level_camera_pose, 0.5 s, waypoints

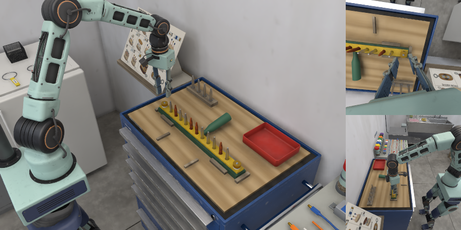R -83 780 1133, 0 100 0, -84 0 55, 35. Base. Camera 905, -4 63 78, 100 6 0
R479695533500600500416500555035 B500500500

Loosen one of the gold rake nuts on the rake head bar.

R479708533499600500416500555035
